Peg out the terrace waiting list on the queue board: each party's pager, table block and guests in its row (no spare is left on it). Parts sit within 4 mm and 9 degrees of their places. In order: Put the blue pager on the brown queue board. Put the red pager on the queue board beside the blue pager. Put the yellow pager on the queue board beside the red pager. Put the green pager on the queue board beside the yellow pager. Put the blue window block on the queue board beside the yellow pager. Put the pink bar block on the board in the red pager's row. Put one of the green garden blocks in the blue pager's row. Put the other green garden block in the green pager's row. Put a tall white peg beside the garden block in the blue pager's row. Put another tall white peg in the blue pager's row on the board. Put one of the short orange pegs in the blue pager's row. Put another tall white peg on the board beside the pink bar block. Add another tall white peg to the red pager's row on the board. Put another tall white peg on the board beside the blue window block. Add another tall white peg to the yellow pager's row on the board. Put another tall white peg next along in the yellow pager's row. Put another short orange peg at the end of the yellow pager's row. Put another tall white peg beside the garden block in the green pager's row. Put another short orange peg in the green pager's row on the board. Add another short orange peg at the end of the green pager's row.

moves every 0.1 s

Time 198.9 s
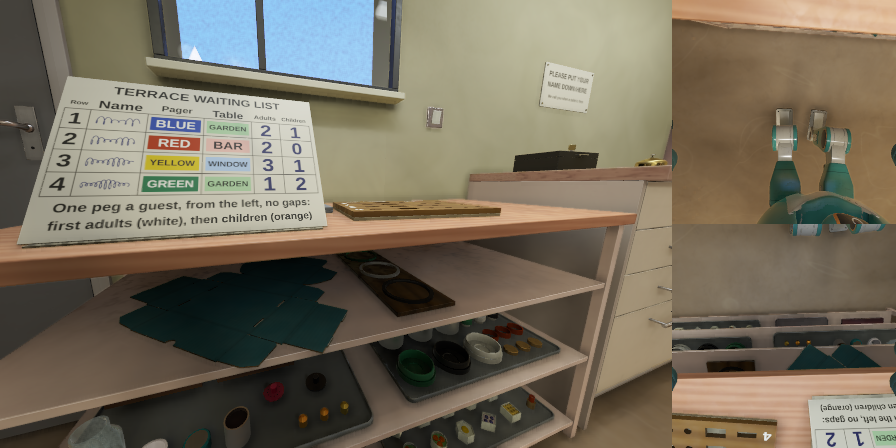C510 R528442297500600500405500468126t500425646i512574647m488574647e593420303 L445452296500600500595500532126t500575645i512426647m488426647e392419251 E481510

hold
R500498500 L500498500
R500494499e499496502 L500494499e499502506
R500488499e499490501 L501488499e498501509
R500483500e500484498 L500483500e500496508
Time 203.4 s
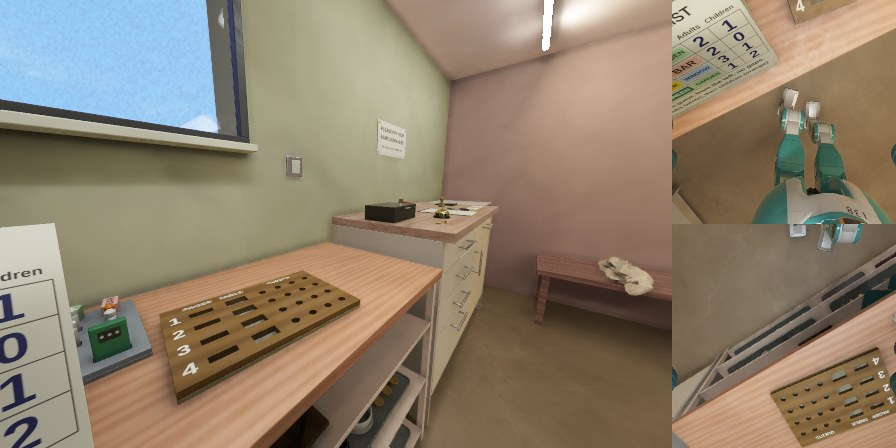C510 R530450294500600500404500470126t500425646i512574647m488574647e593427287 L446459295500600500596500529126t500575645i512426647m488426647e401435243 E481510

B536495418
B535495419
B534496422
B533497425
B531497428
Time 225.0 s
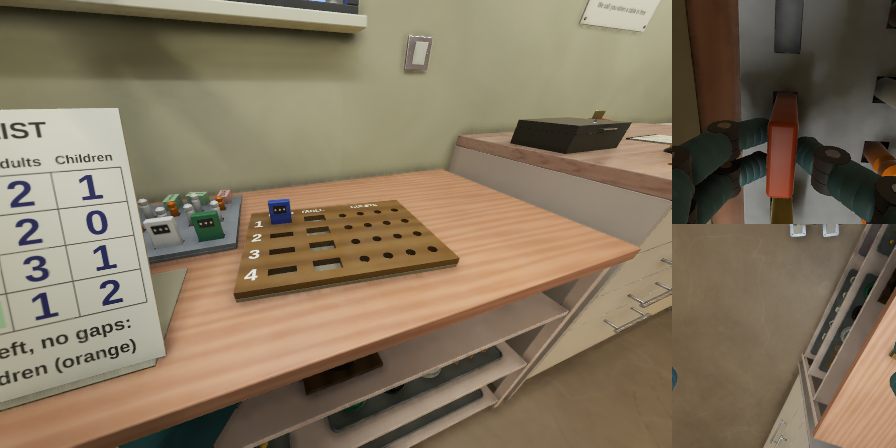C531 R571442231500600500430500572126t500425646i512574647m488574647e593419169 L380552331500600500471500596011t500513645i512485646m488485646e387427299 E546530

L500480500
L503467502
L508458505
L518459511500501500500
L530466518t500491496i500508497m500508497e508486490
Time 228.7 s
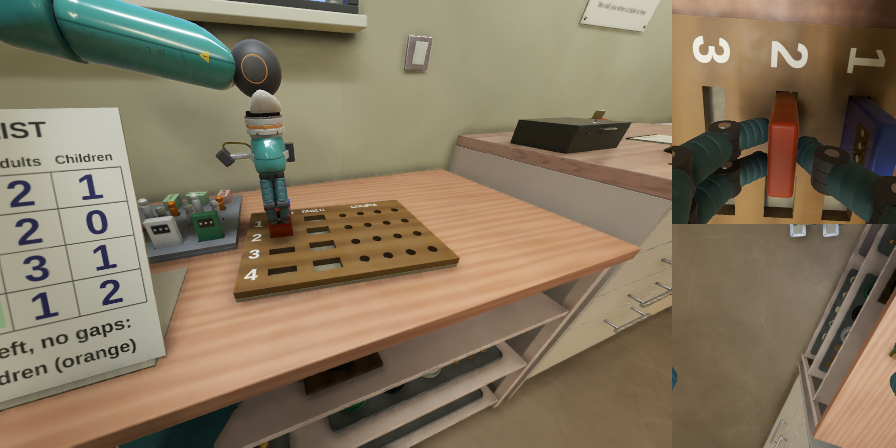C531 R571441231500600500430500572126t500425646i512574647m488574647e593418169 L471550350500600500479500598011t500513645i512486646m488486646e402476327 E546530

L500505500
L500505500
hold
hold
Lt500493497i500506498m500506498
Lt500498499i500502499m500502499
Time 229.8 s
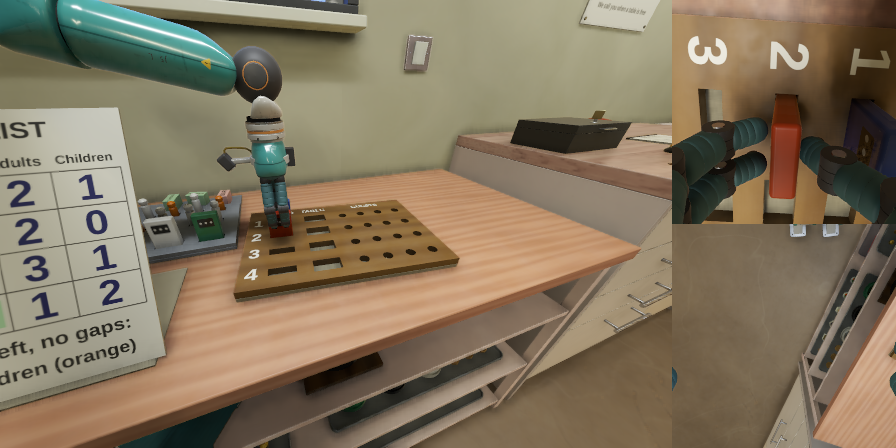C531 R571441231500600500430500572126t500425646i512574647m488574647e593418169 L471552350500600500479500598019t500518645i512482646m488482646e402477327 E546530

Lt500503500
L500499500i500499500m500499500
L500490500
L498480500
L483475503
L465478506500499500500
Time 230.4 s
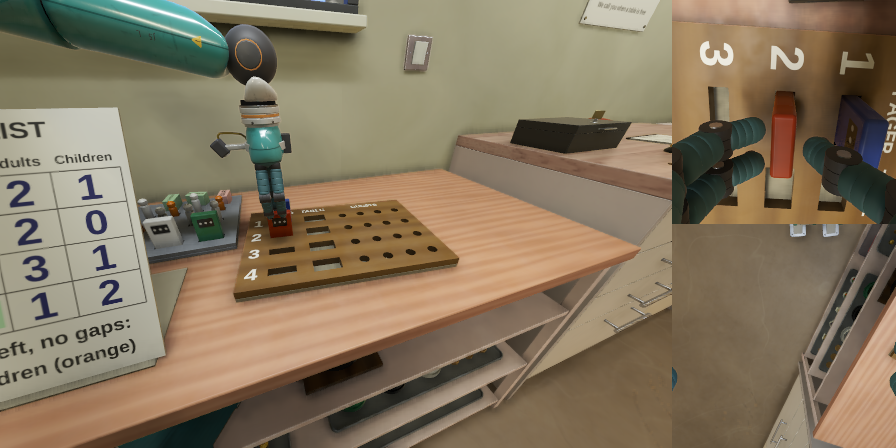C531 R571441231500600500430500572126t500425646i512574647m488574647e593418169 L470546350501600500479500598022t500520645i512481646m488481646e400470326 E546530

L452487506
L446496503500498500500
L444500500
L444501497500498500500e512438480
L445501494500497500500
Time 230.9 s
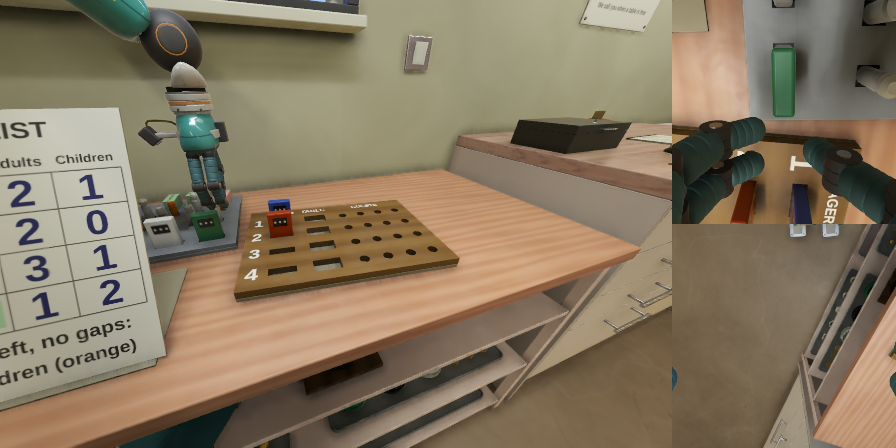C531 R571441231500600500430500572126t500425646i512574647m488574647e593418169 L440542351500600500476500597022t500520645i512481646m488481646e396436315 E546530

L445501491500497500500
L444501487500498501500
L446501483500498500500
L448502479500498500500
L452502477
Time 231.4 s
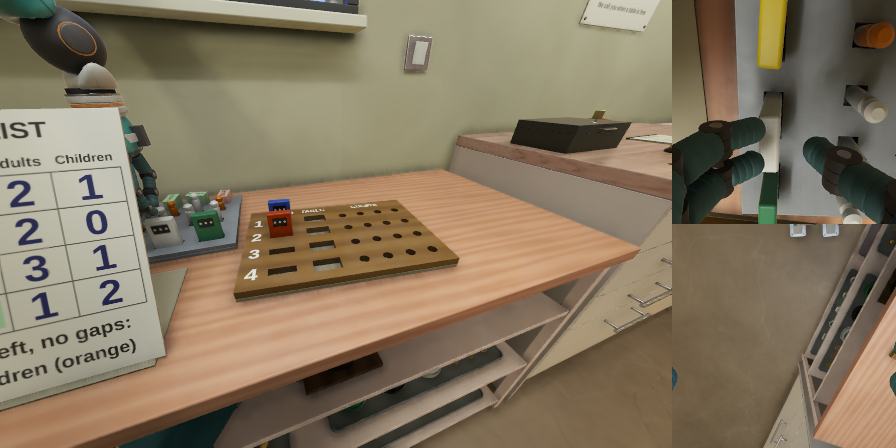C531 R571441231500600500430500572126t500425646i512574647m488574647e593418169 L411543343501600500471500596022t500520645i512481646m488481646e398422305 E546530

L462501480500499501500
L475501486
L487501492
hold
hold
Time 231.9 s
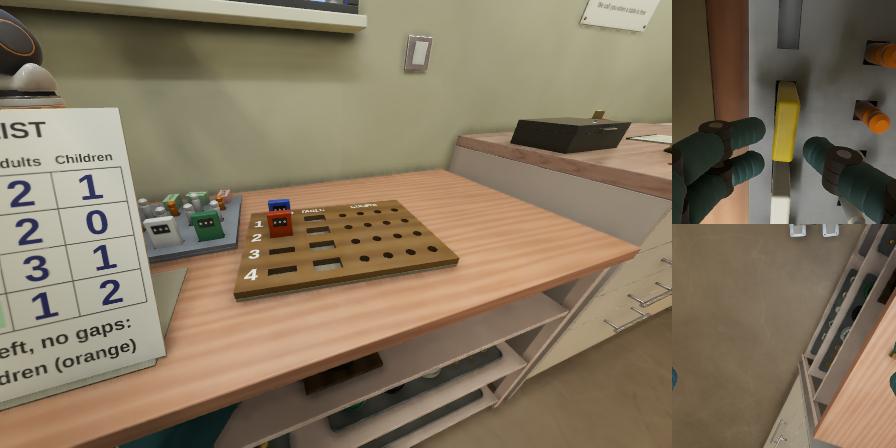C531 R571441231500600500430500572126t500425646i512574647m488574647e593418169 L399543337501600501470500595022t500520645i512481646m488481646e396420301 E546530

hold
L499506500499503500500
L499512500499505500500
L499517500
L499518500
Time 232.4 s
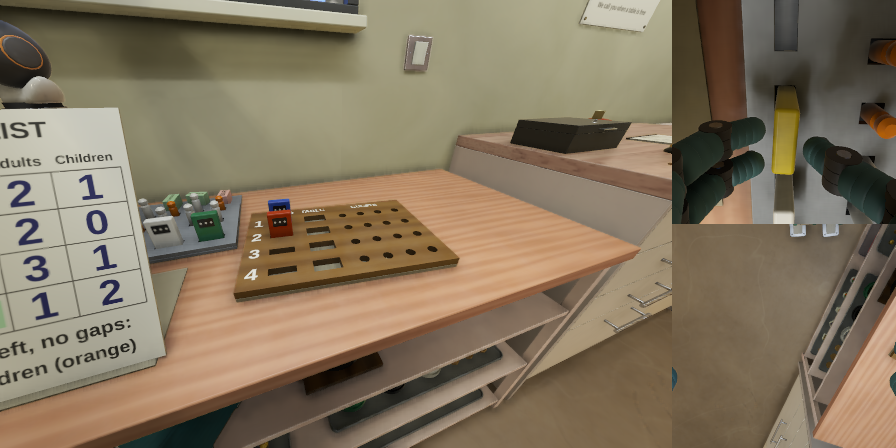C531 R571441231500600500430500572126t500425646i512574647m488574647e593418169 L399546337501600500474501597022t500520645i512481646m488481646e395423304 E546530

L500514500501501500500
L501508500
L501503500
L500501500
hold
hold
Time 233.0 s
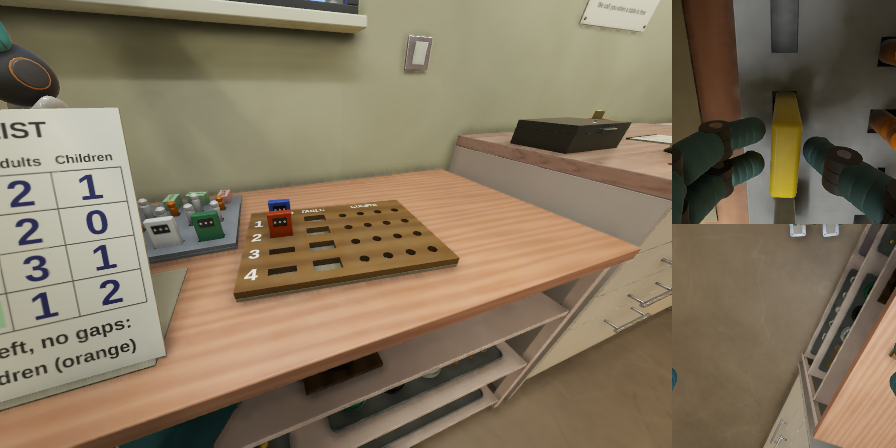C531 R571441231500600500430500572126t500425646i512574647m488574647e593418169 L399552337500600500475500597022t500520645i512481646m488481646e395426307 E546530

hold
Lt500496500i500503500m500503500
Lt500495500i500504500m500504500
hold
Lt500497500i500504500m500504500
Lt500498499i500501500m500501500
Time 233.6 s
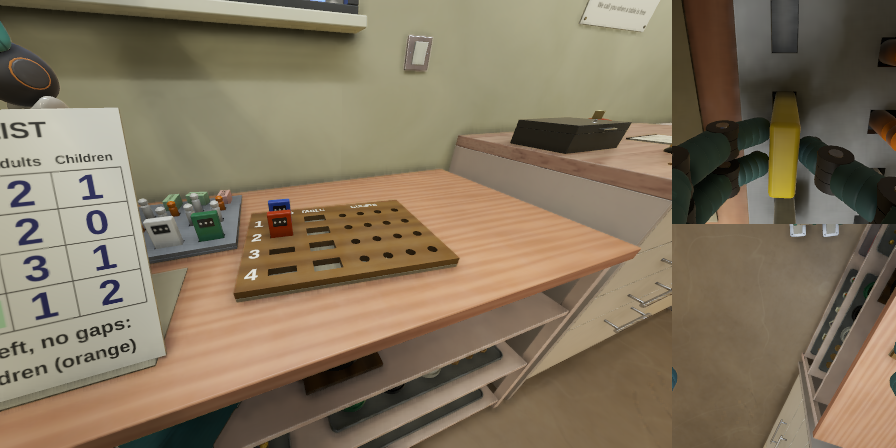C531 R571441231500600500430500572126t500425646i512574647m488574647e593418169 L399552337500600500475500597014t500516646i512485646m488485646e395426307 E546530

Lt500494498i500504499m500504499
Lt500490496i500506498m500507498
Lt500489496i500508497m500508497
L500498500t500489496i500509497m500509497
L500490500
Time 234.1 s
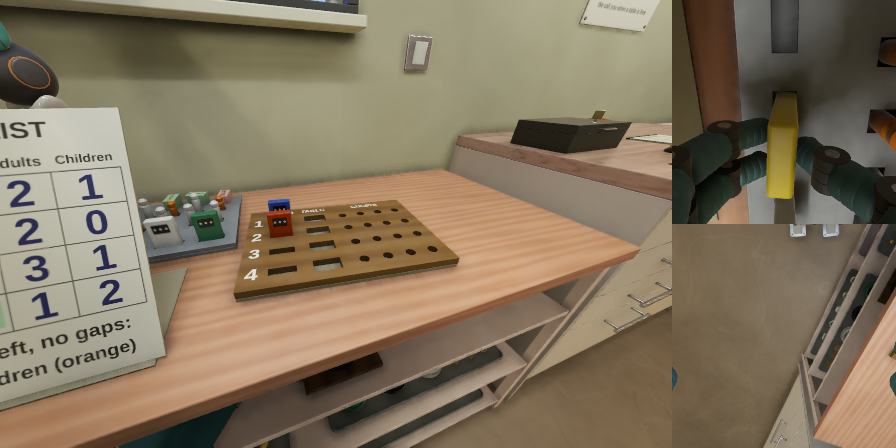C531 R571441231500600500430500572126t500425646i512574647m488574647e593418169 L399551337500600500475500597011t500513645i512485646m488486646e395426306 E546530

L501479501
L505465503e502478480
L511457505e503475476
L524459510e507479482
L537468514499501500500
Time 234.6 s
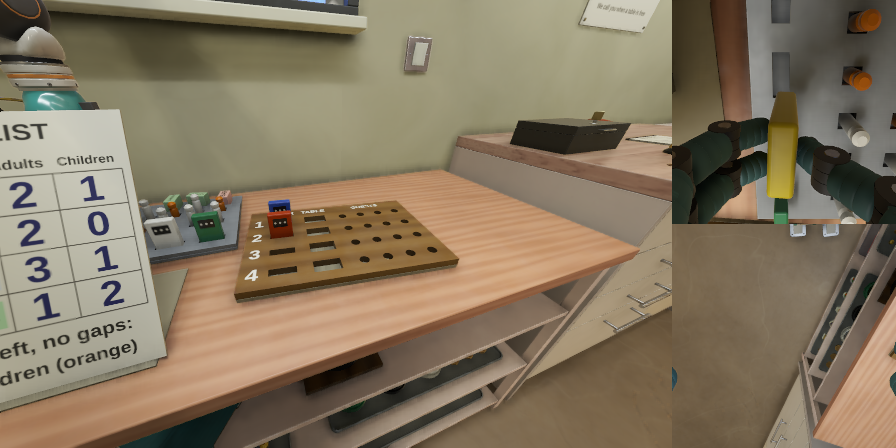C531 R571442231500600500430500572126t500425646i512574647m488574647e593419169 L406533340500600500475500597011t500513645i512486646m488486646e397415297 E546530

L546479515
L550486513500501500500
L553492510
L554496507500501499500
L554499503
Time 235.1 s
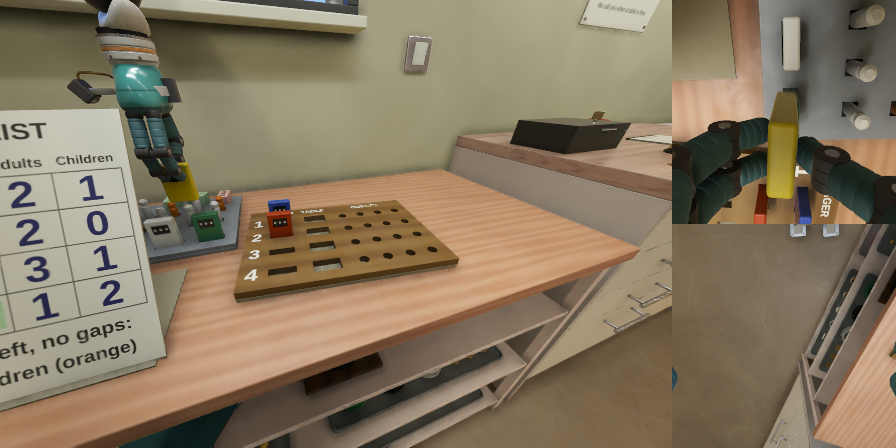C531 R571442231500600500430500572126t500425646i512574647m488574647e593419169 L434527345500600500477500597011t500513645i512486646m488486646e404415302 E546530

L555501500500501499500
L555504496
L553506492500501499500
L550510490
L547516488
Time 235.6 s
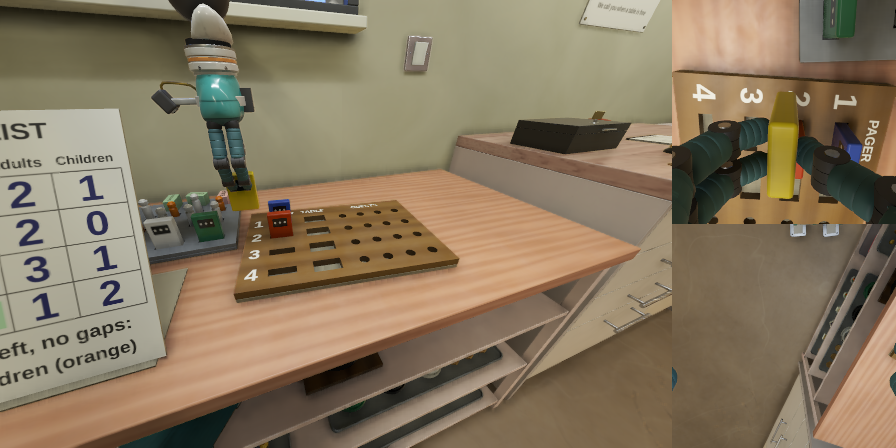C531 R571442231500600500430500572126t500425646i512574647m488574647e593418169 L462531341499600500479500598011t500513645i512486646m488486646e412422314 E546530

L540525487e535513521
L533531488500501499500
L522531492e523519516
L511525496e511518512
L502515499
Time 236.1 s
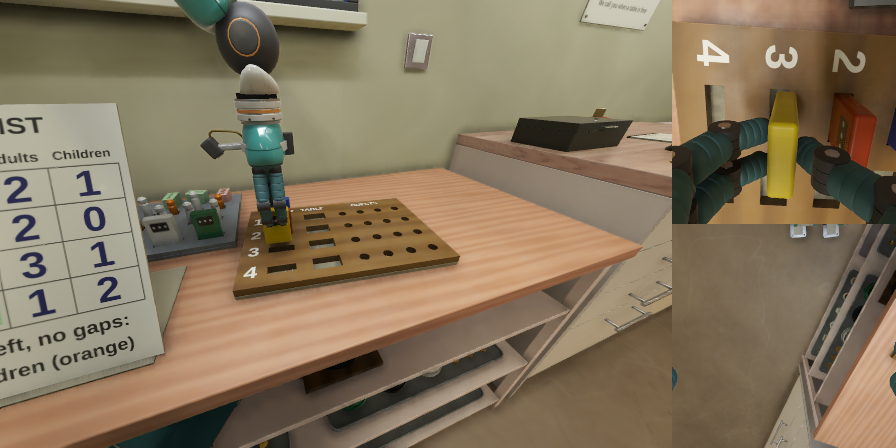C531 R571440231500600500430500572126t500425646i512574647m488574647e594418170 L474545337499600499480500598011t500513645i512486646m488486646e428429323 E546531

L502502500
hold
hold
L500500501
hold
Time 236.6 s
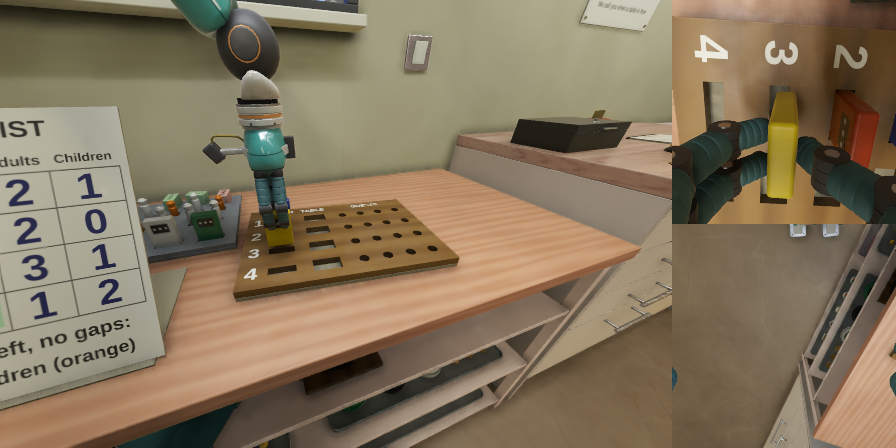C531 R571441231500600500430500572126t500425646i512574647m488574647e593418169 L474546336500600500480500598011t500513645i512486646m488486646e429429323 E546530

L500500499
L501501497
L502502496500501500500e500503501
Re501501501 L501503497e498505502
L500504499t500491496e498505502
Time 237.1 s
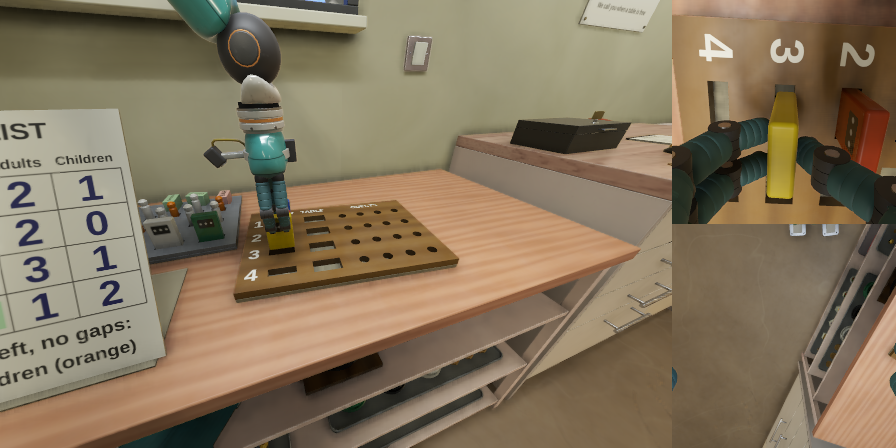C531 R571442231500600500430500572126t500425646i512574647m488574647e593418169 L475548335500600500481500598011t500513645i512486646m488486646e429431324 E546530

L499506499e500506503
L501503501e500502501
L500506499e504503502
L501504500
L500505500
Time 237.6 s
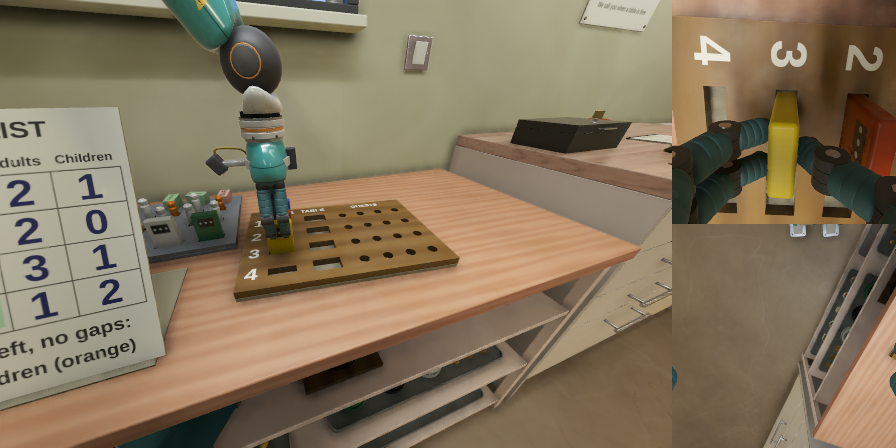C531 R571441231500600500430500572126t500425646i512574647m488574647e593418169 L475550335500600500481500598011t500514645i512486646m488486646e430432325 E546531

L500505500
L500505500
L500505500
L500504500
hold
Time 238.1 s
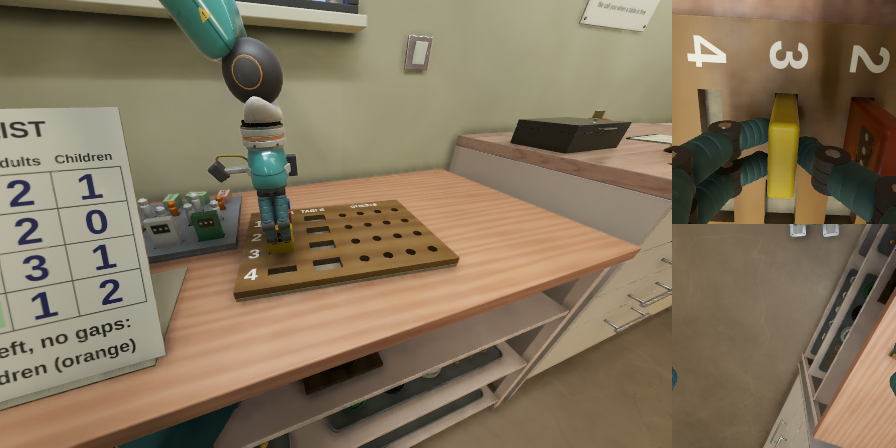C531 R571441231500600500430500572126t500425646i512574647m488574647e593418169 L475553335500600500481500598011t500514645i512486646m488486646e432433325 E546530

hold
Lt500494498i500505498m500505498
Lt500499500i500501500m500501500
Lt500501500i500499500m500499500
L500501500t500502500i500497500m500497500
Lt500503500i500496500m500496500
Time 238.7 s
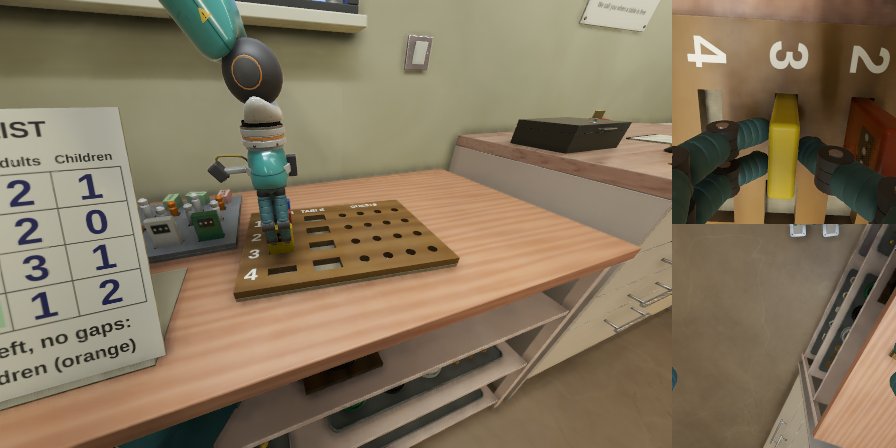C531 R571441231500600500430500572126t500425646i512574647m488574647e593418169 L475553335500600499481501598015t500516645i512484646m488484646e432433325 E546530

Lt500503500
Lt500503500
hold
L500497500t500502500m500499500
L500489500
L496482501i500499500
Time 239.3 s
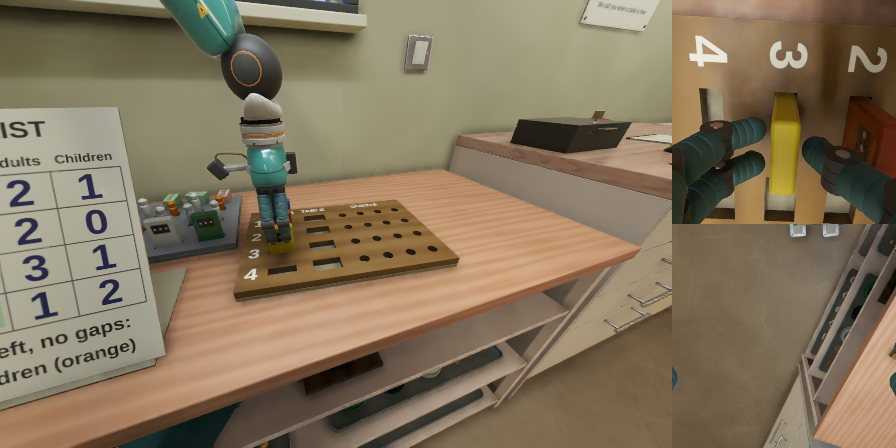C531 R571441231500600500430500572126t500425646i512574647m488574647e593418169 L475551335500600500481500598022t500520645i512481646m488481647e431432325 E546530

L486476505
L474477508500498500500
L462487511500497500500
L457497513500496500500
L460501513500496501500
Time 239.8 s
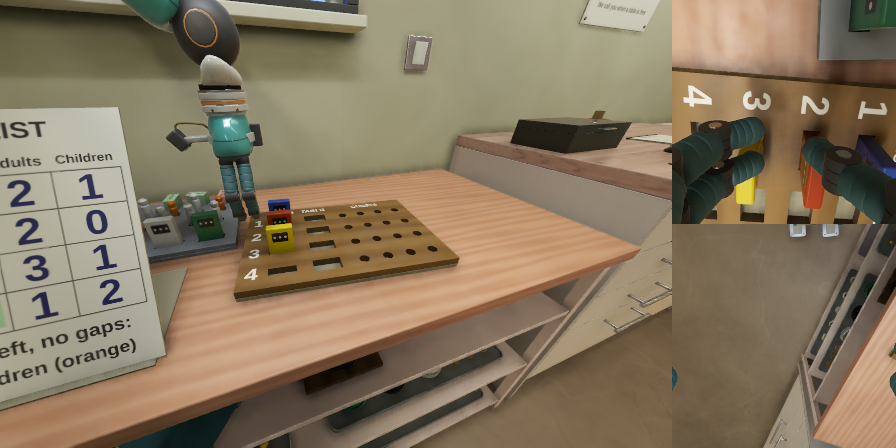C531 R571441231500600500430500572126t500425646i512574647m488574647e593418169 L460542340501600500477500597022t500520645i512480646m488481647e405436320 E546530

L466502511500497501500e444550485
L465503511500497501500e448555480
L458502512500496501500e457547475
L460501511500496501500e470531477
L471501509
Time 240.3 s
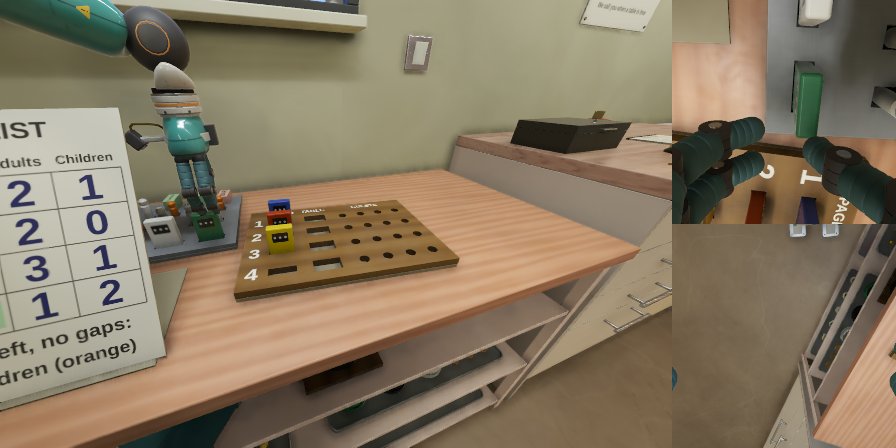C531 R571442231500600500430500572126t500425646i512574647m488574647e593419169 L440543347500600500471501596022t500520645i512480646m488481647e380461309 E546530

L484501506
L494500502
hold
L500500500500499500500
hold
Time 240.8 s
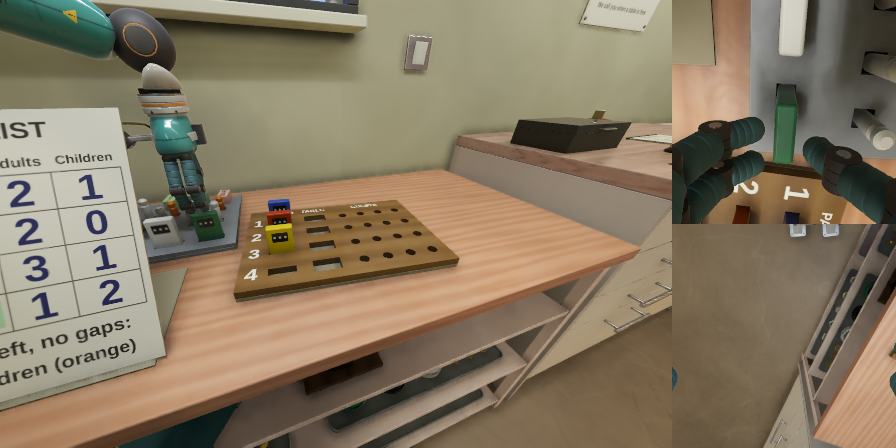C531 R571441231500600500430500572126t500425646i512574647m488574647e593418169 L435543348500600500470500596022t500520645i512480646m488481647e377463306 E546530

L501504500500500500500
L502510501500502500500
L501515501
L501518501
L501517500
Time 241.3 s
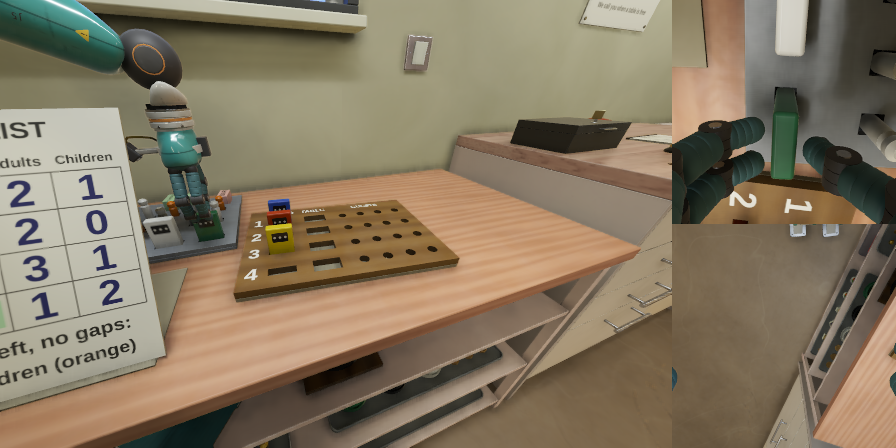C531 R571441231500600500430500572126t500425646i512574647m488574647e593418169 L436549349500600500472500596022t500520645i512480646m488481647e379462309 E546530

L500512500
L500506500
L500502500
hold
hold
Lt500495500i500505500m500505500
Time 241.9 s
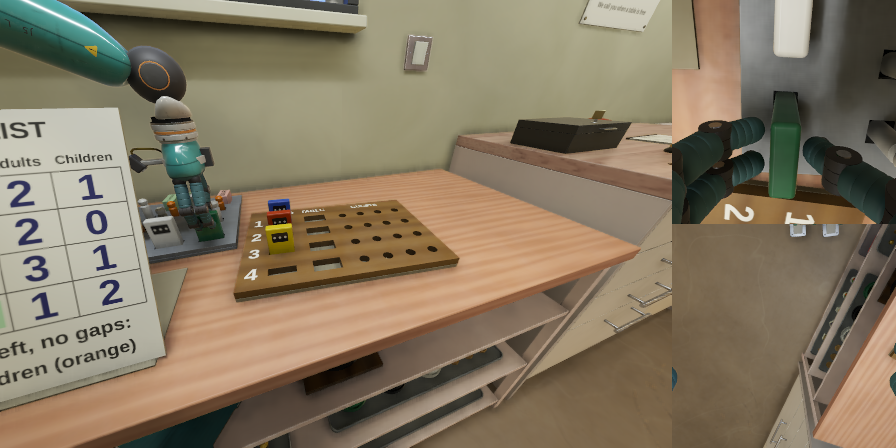C531 R571441231500600500430500572126t500425646i512574647m488574647e593418169 L436552349500600500472500596022t500520645i512480646m488481647e380462310 E546530

hold
Lt500495500m500505500
Lt500499500i500501500m500501500
Lt500495498i500503499m500504499
Lt500491496i500507497m500507497
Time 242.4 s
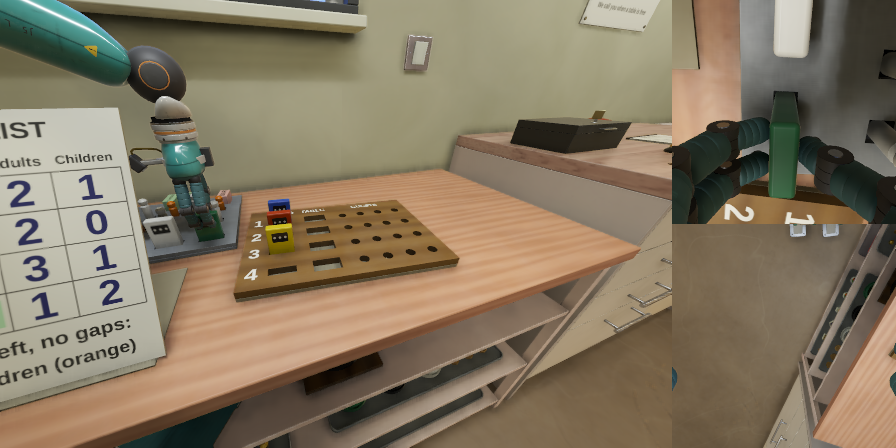C531 R571441231500600500430500572126t500425646i512574647m488574647e593418169 L436552349500600500472500596014t500515645i512485647m488485647e380462310 E546530

Lt500488495i500509497m500509497
Lt500490496
L500495500t500490496
L500487500
L501475499500501500500m500508497
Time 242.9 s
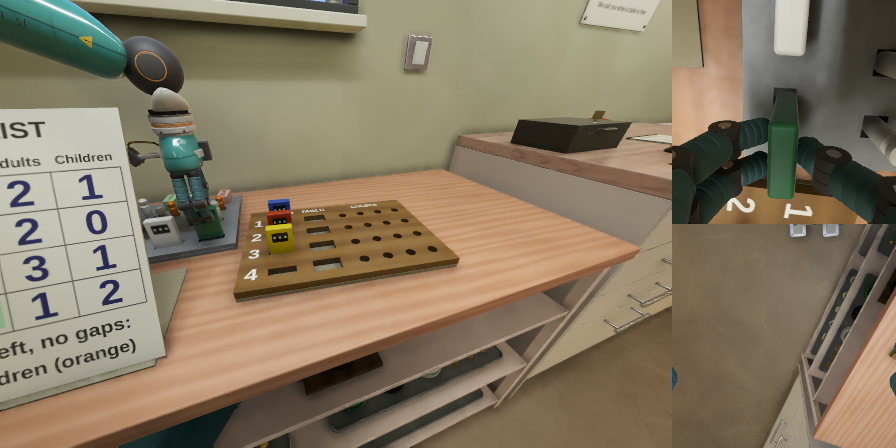C531 R571441231500600500430500572126t500425646i512574647m488574647e593418169 L436548349500600500472500596011t500514645i512486646m488486646e379462309 E546530

L504462497
L509456494500501500500
L516456490500501500500
L525461485500502500500
L534469480
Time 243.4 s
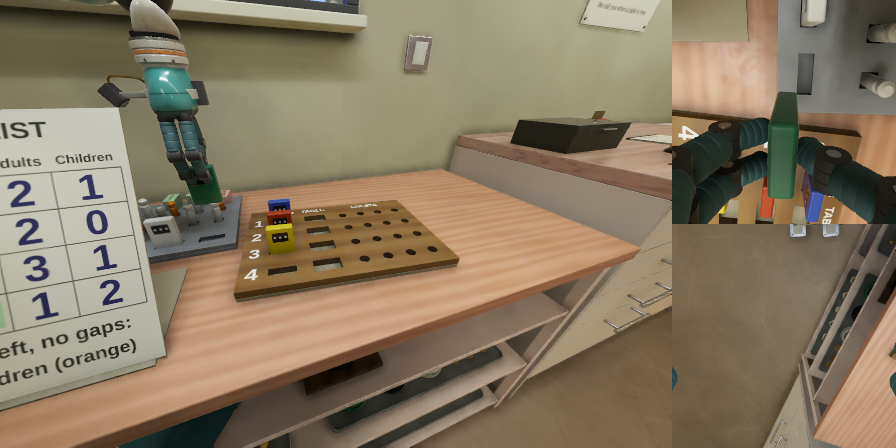C531 R571441231500600500430500572126t500425646i512574647m488574647e593418169 L445527343500600501475499597011t500514645i512486646m488486646e378461307 E546530

L539480476499502500500
L542489474499502500500
L543498473500502500500
L543506473500502499500
L540516476499502499500
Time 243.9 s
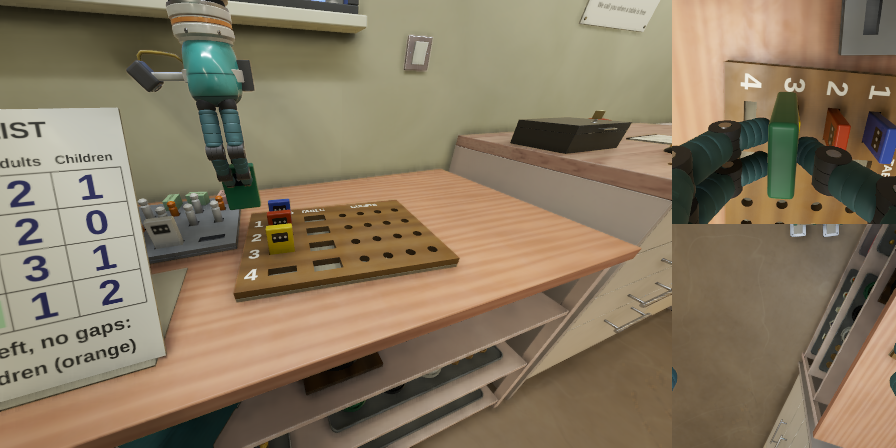C531 R571441231500600500430500572126t500425646i512574647m488574647e593418169 L467525328500600500478499598011t500514645i512486646m488486646e394444317 E546530

L535526479500502499500e556461516
Re500501501 L527536484500502499500e555478514
L518543489e550493513
L510539495500501499500
L504529498500501499500
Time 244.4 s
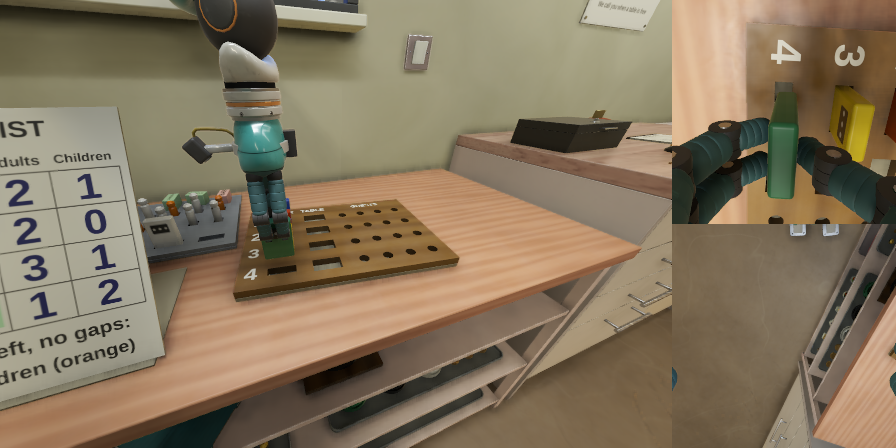C531 R571441231500600500430500572126t500425646i512574647m488574647e593418169 L477544321500600500481500598011t500514645i512486646m488486646e422432324 E546530

L500519499
L500508500
hold
hold
hold
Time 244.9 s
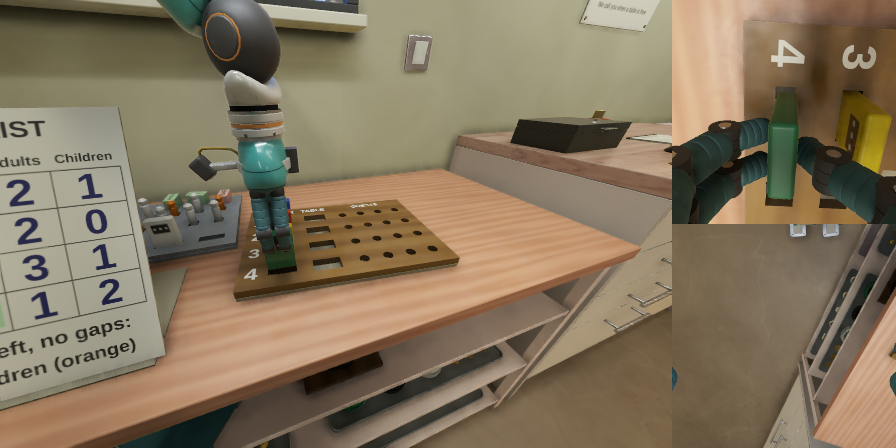C531 R571441231500600500430500572126t500425646i512574647m488574647e593418169 L478547321500600500481500598011t500514645i512486646m488486646e427434325 E546530

L500501499500501500500
L501503499
L501505499499501500500
L500505500
L500505500
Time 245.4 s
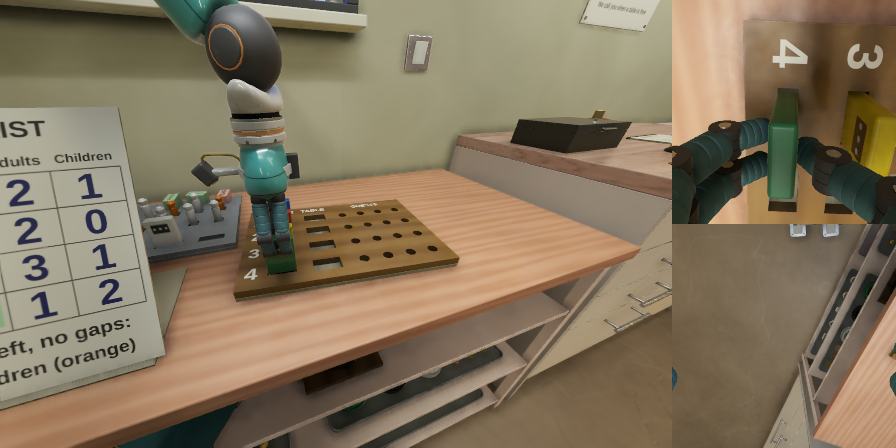C531 R571441231500600500430500572126t500425646i512574647m488574647e593418169 L478549321500600499482501598011t500514645i512486646m488486646e428434325 E546530

L500505500
L500505500
L500506500
L500506500
L500505500
